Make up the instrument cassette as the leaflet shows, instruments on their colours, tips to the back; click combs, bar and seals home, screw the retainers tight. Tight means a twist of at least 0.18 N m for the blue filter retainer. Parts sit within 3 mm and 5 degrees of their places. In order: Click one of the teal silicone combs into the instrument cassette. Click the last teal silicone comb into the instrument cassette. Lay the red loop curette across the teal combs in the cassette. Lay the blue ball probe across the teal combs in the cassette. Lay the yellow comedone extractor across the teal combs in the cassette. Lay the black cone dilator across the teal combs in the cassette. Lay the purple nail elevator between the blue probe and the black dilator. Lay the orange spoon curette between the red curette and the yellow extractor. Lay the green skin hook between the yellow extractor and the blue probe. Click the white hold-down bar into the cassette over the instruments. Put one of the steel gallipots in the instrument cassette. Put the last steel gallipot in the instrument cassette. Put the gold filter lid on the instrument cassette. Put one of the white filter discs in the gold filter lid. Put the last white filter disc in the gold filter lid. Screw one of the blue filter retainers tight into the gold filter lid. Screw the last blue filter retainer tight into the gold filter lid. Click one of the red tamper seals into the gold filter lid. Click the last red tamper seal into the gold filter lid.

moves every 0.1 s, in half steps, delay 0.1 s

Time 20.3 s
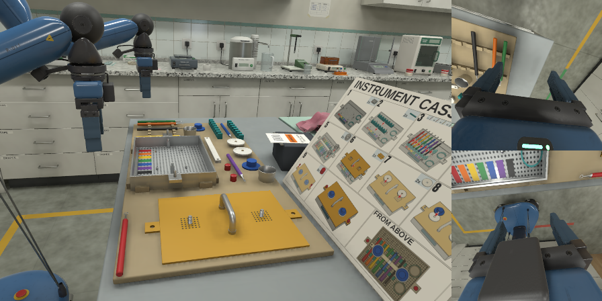C522 R433561400500600500533500405094e363527370 L429561522500600500467500595094e358517488

hold
B502499499
B506497498
B512493496
B518490494
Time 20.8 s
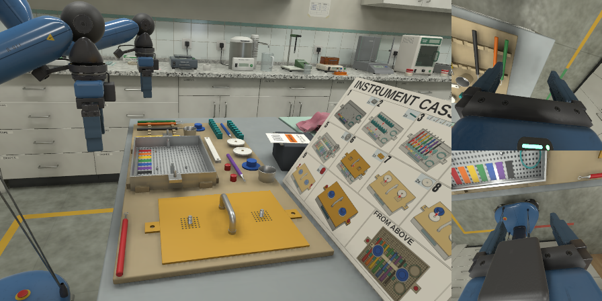C522 R434561399500600500532500405094e364527370 L431561522500600500468500595094e360517487

B523487492
B527485490
B531483489
B533483489
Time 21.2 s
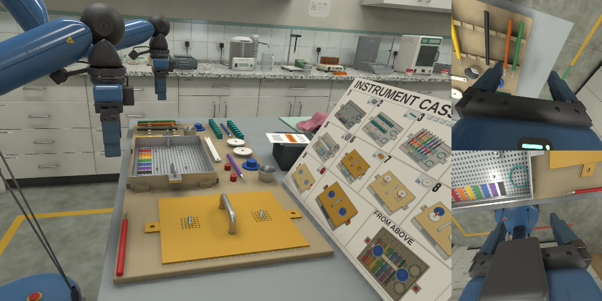C522 R447561394500600500530500405094e374527367 L446561516500600500470500596094e372517484

B533482489
B532482488
B531482489
B529484490
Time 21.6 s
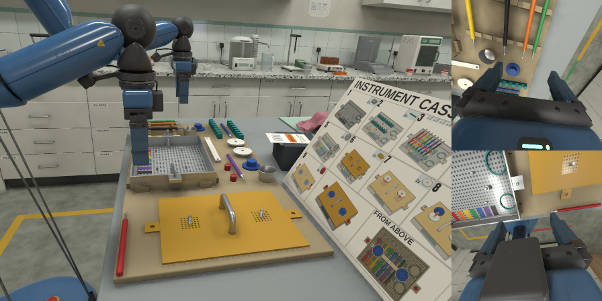C522 R462561387500600500526500404094e389527362 L466561509500600500474500597094e391517479

B526486491
B521489492
B515491495
B510495497
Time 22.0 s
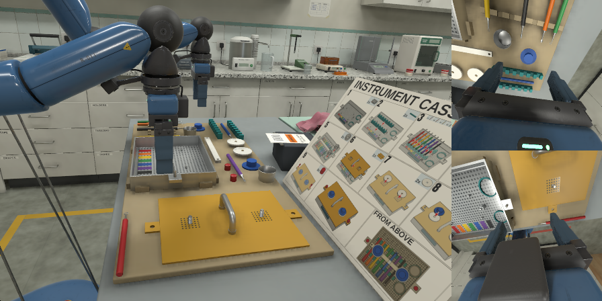C522 R474561381500600500524500403094e400527358 L481561503500600500476500597094e406517475

hold
hold
L496498502
hold
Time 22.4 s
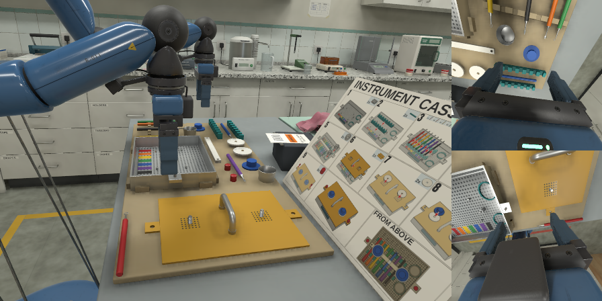C522 R475561380500600500524500403094e403527357 L483561502500600500477500597094e409517474

hold
hold
hold
hold
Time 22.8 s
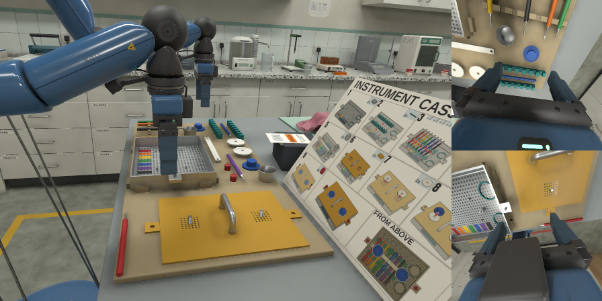C522 R475561380500600500524500403094e403527357 L483561502500600500477500597094e409517474

hold
R498498496500496496460 L500498500500506500460
R499498490502490494460 L502498500500512500460
R497500480502480496460 L506500500500522500460
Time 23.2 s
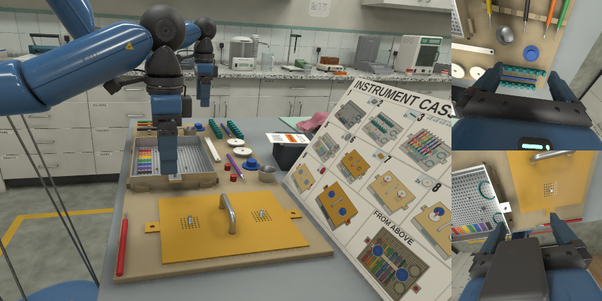C522 R475561379502600500526500403094e402527357 L483561502500600500480500598094e409517474

R496502470500470498500 L508500499500530500500
R492506463498464498500 L510502499500534500460
R490506463498464500460 L510504501500536500461
R490506463498464500460 L508504501500538500500
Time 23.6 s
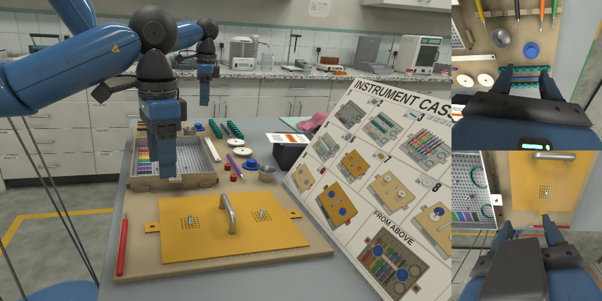C522 R474562373503600501547500412057e398527355 L485561502500600500502500600054e411516475

R492506463496462500468 L508504501500538500500
R492508463496462500500 L510504501500538498500
R492508463498462500500 L510506499500536500500
R490508461498462500500 L510506499500536500500
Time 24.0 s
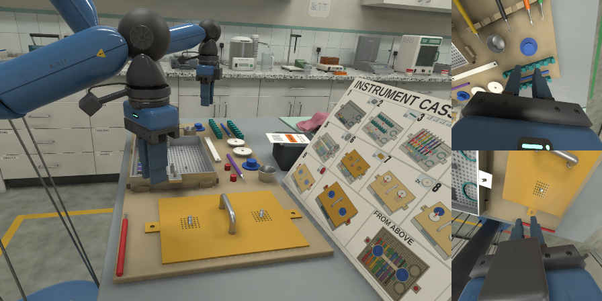C522 R472564365503600500571498429018e395528354 L487563502500600500531500595027e412515475

R490508461498462502500 L510506501500538500500
R492510463498462502500 L508508501500538500500
R492510463498462500500 L508508501500536498500
R490510463498464500500 L510508499500536498500
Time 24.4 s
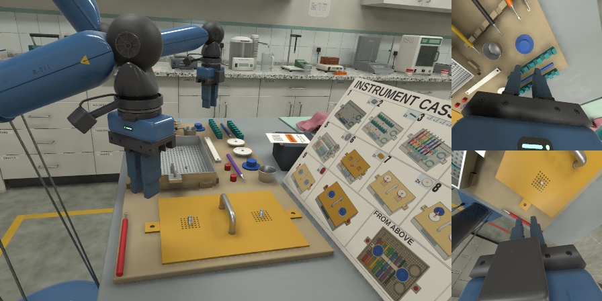C522 R470566356502600500588498453018e392527354 L489564502500600500557500582027e414514475

R490512463500464502500 L510508499502536500500
R492512461500462502500 L510510501502538500500
R492512461498462500500 L510510501500538500500
R490514463498462500500 L508510499500536500500
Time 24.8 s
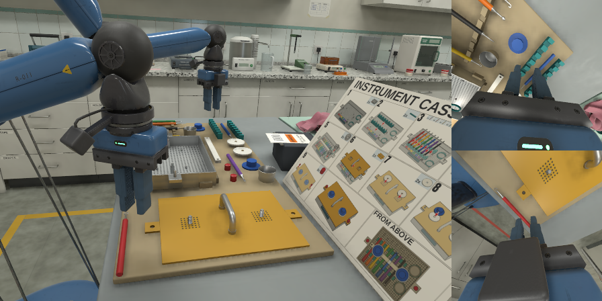C522 R468568348501600501598499479018e390527354 L491567502500600500578500563027e416513475

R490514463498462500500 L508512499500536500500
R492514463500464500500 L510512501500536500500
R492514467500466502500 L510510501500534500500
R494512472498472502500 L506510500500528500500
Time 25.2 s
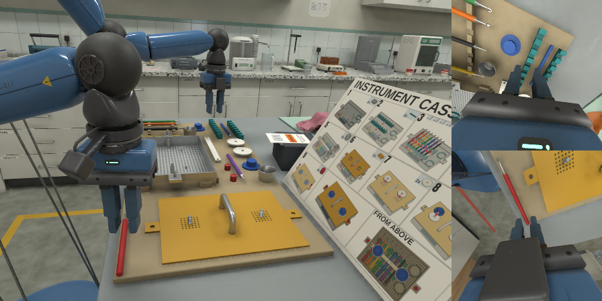C522 R466572340501600501600499508018e389527355 L493569502500600500592500539027e417511476

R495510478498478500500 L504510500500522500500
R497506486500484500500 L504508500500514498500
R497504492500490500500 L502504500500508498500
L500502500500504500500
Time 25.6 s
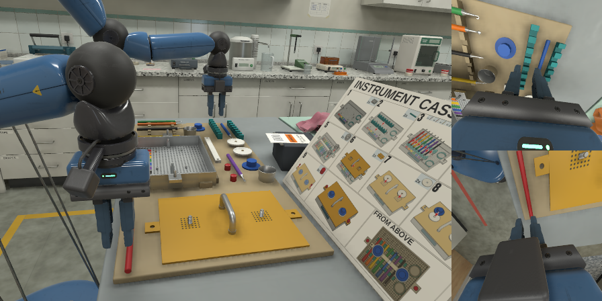C522 R466574336500600500597500523018e389527355 L494571502500600500597500525027e418511476

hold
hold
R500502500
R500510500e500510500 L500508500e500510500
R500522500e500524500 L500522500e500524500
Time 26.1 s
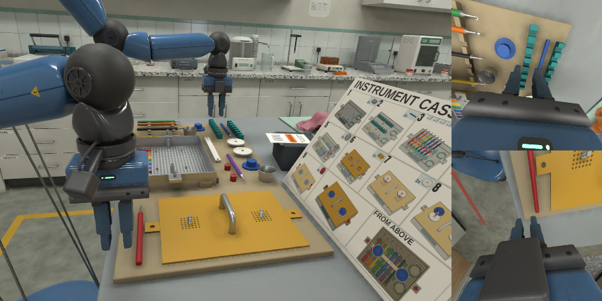C522 R465574335500600500597500524018e389527355 L494572502500600500597500524027e419511476

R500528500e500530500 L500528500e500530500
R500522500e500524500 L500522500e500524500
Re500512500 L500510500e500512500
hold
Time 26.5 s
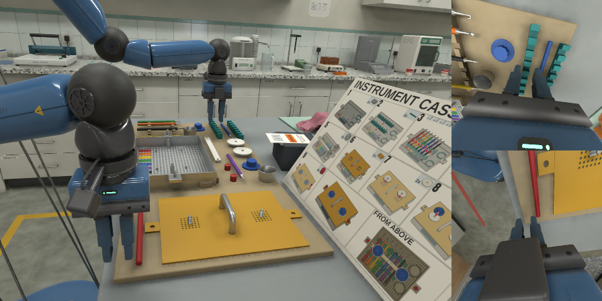C522 R465579335500600500597500524018e389533355 L494577502500600500597500524027e419516476

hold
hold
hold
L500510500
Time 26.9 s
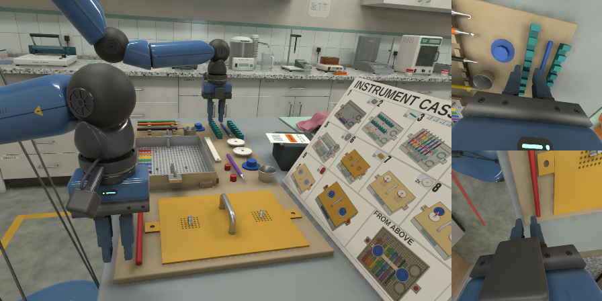C522 R465579335500600500597500524018e389533355 L494577502500600500597500524027e419516476

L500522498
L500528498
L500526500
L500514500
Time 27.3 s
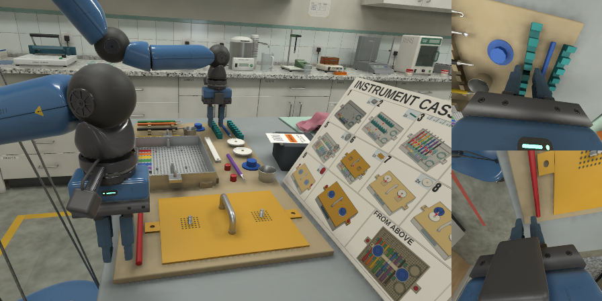C522 R465579335500600500597500524018e389533355 L494582502500600500597500524027e419516476

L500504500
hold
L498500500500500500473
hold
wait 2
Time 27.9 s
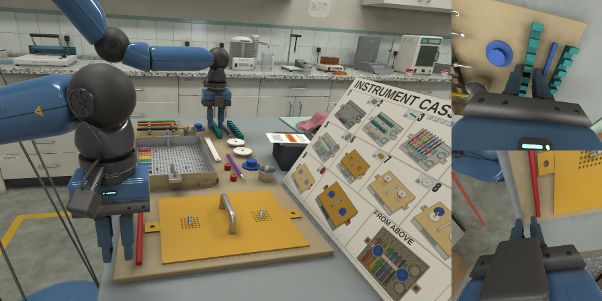C522 R465579335500600500597500524018e389533355 L494583502500600500597500524027e419516476

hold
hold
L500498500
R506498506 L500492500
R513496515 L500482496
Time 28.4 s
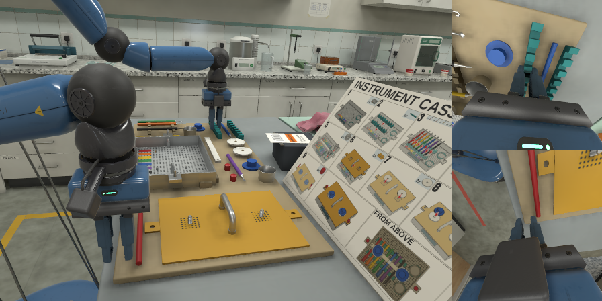C522 R465579335500600500597500524018e389533355 L494583502500600500597500524015e419516476

R521498521 L495468480
R525500524 L489460459
R519502517 L480462435
R509502509 L475468414
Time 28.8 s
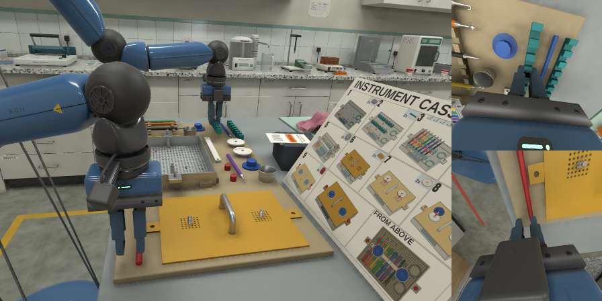C522 R470579340500600500597500524018e392533354 L493577498500600500597499524014e416518474

R504502504 L472480404
R502500502 L470490398
L470496396
L472498398
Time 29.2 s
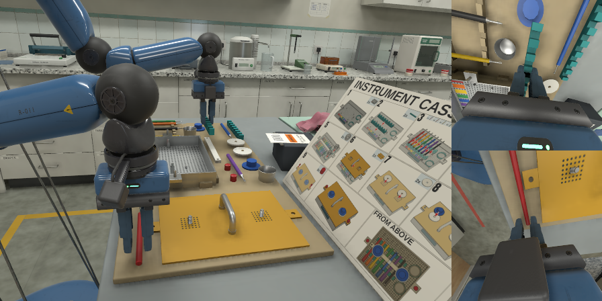C522 R471580341500600500597500524018e393533354 L487572477500600501597499524014e409524465

L472498398
L470498396
L472500400
L474502406
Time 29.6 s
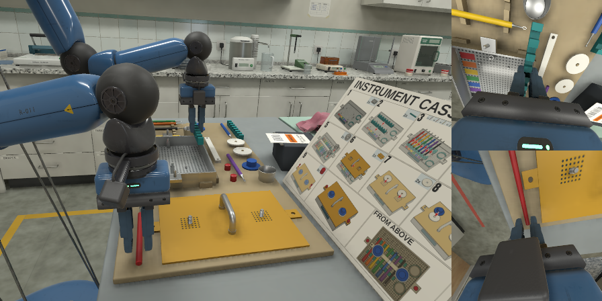C522 R471580341500600500597500524018e393533354 L481571455500600501597500524014e402527457

L479506425
L484512443
L490516465
L497514484
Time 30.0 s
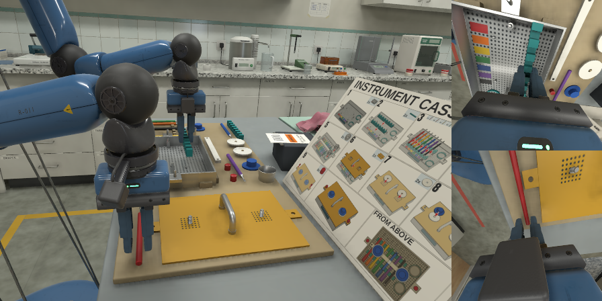C522 R471580341500600500597500524018e393533354 L476573438500600501597500524014e399528453

hold
hold
hold
L498518500
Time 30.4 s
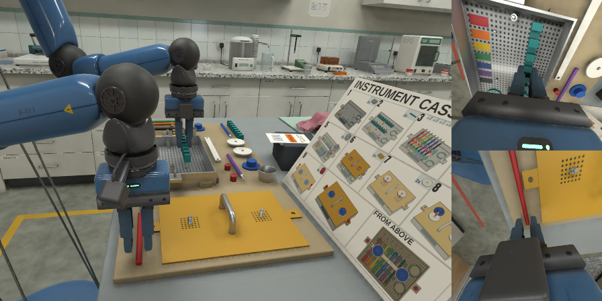C522 R471580341500600500597500524018e393533354 L476575436500600500597500524014e398528452

L498534500
L498532500
L500522500
L500518500
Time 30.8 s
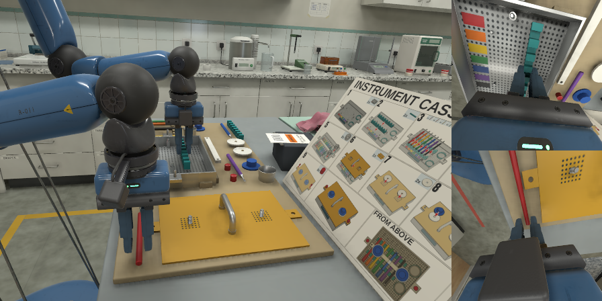C522 R471580341500600500597500524018e393533354 L476580435500600500597500524015e398528453

L500518500
L500522500
L500528500
L500530500
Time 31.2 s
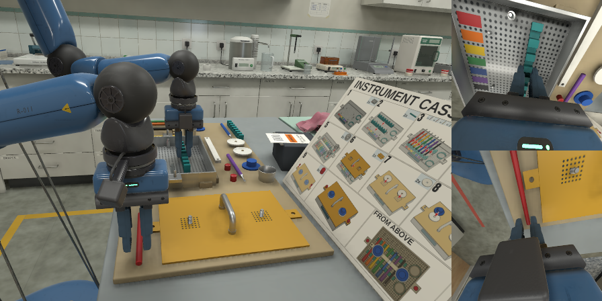C522 R471579341500600500597500524018e393533354 L476582436500600500597499524015e398528453

L498526500
L498516500
L498506500
L498500500
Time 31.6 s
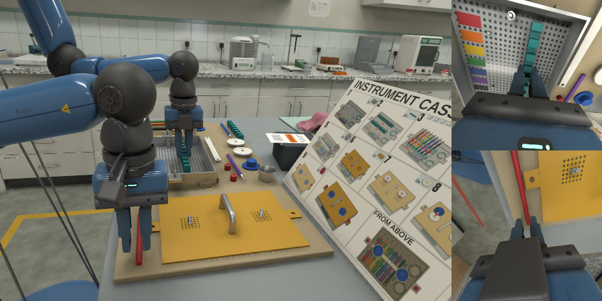C522 R471579341500600500597500524018e393533354 L476582436500600500597499524015e398528453

L500494498
L500492498
hold
hold
L500494498500500500510
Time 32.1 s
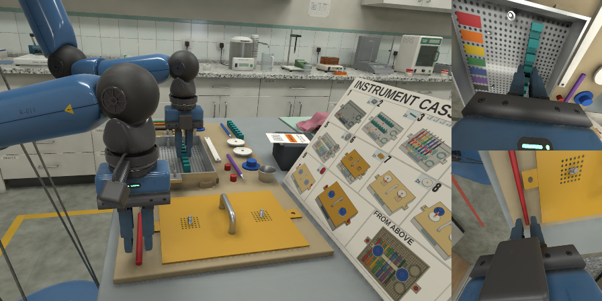C522 R471579341500600500597500524018e393533354 L476582436500600500597500524015e397528453

L498494500500500500509
hold
L498494500
hold
hold
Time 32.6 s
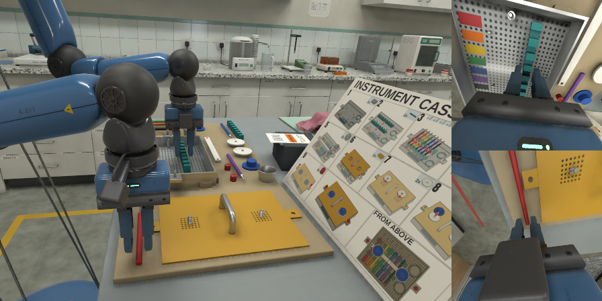C522 R471579341500600500597500524018e393533354 L476581436501600500597499524024e397528453

L500500500
L500490500
L502480504
L512474525
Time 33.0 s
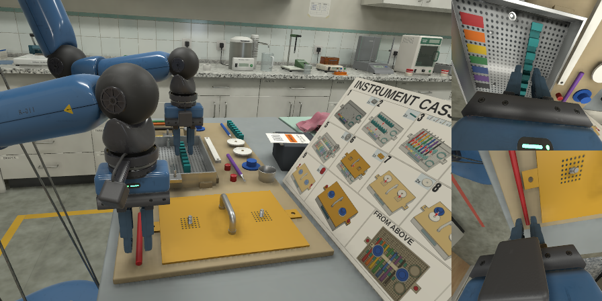C522 R471580341500600500597500524018e393533354 L476580436500600500597500524024e398528453

L525474548
L538480570
L547486585500500498500
L552492593
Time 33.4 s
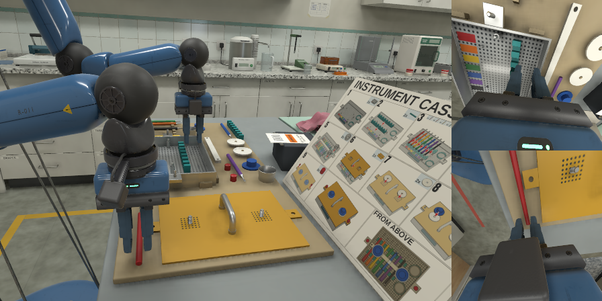C522 R471579341500600500597500524018e393533354 L482575448500600500597499524024e402527455

L552498595500500498500
L552502595
L550502595502500496500
L552504595
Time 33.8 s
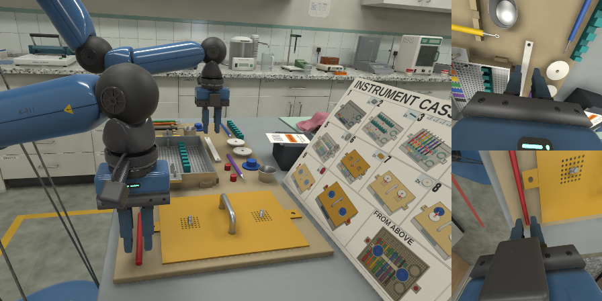C522 R471580341500600500597500524018e393533354 L494575469502600500597498524024e412522461

L552504595
L550504591502500496500
L549504585
L540504573
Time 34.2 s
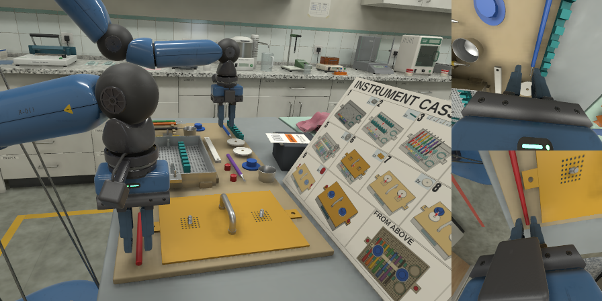C522 R471580341500600500597500524018e393533354 L505576489504600501597496524024e423514470

L531504556
L520504537
L513502521
L505500508
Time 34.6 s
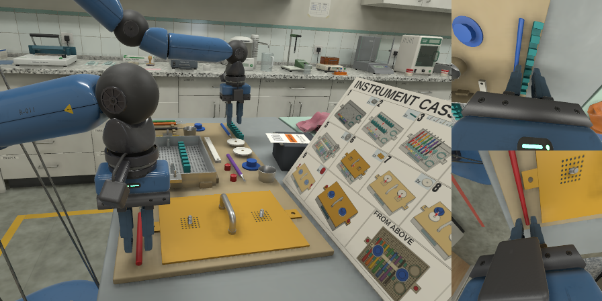C522 R471580341500600500597500524018e393533354 L511577500504600501597496524024e433504477

L502500502500500498500
hold
hold
L500510500
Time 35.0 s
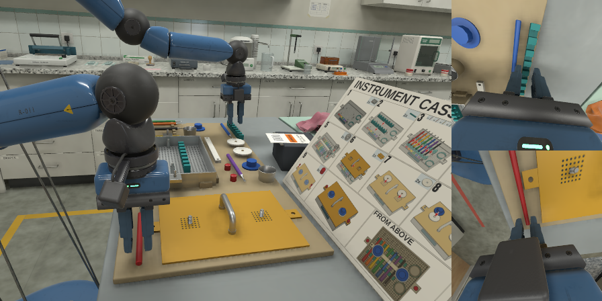C522 R471580341500600500597500524018e393533354 L512577501505600501597495524024e433503478

L502522500
L502526500
L502524500
L500514500
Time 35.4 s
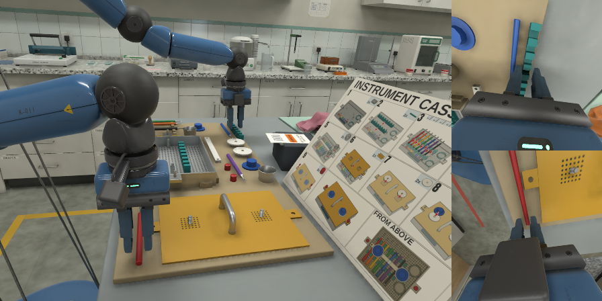C522 R471580341500600500597500524018e393533354 L512582501505600501597495524024e435501479

hold
hold
L498500498500498500476
hold
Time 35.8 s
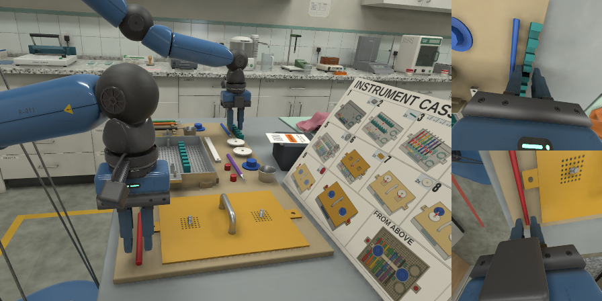C522 R471580341500600500597500524018e393533354 L512583501505600501597495524024e436501479

L500500500
hold
hold
hold
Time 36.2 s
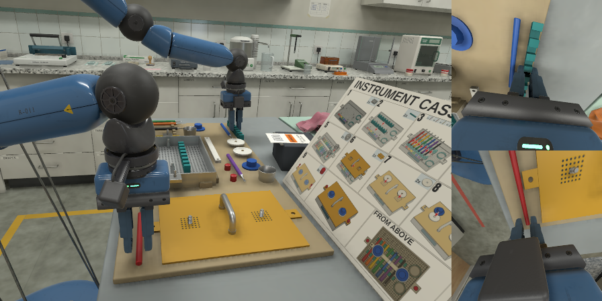C522 R471580341500600500597500524018e393533354 L512583501505600501597495524015e436501479

L500494500
L500488500
L495476492
L483464477
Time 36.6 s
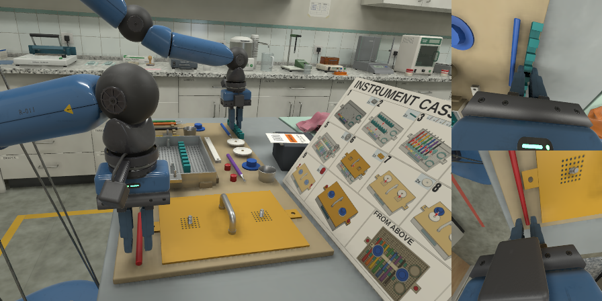C522 R471580341500600500597500524018e393533354 L512581501505600501597495524015e435501479

L467462458
L454462441500502502500
L443470426
L439482420500500504500
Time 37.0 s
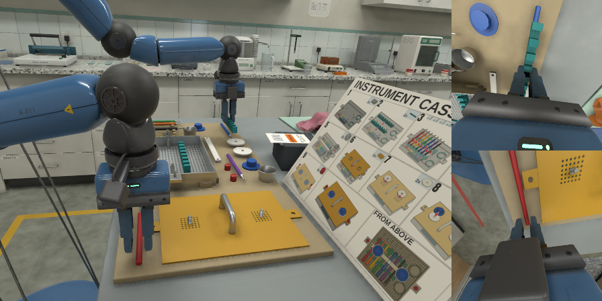C522 R471580341500600500597500524018e393533354 L504573491505600501597495524015e425512473

L435492418
L437492416
L435492416498500502500
L435492416498500504500
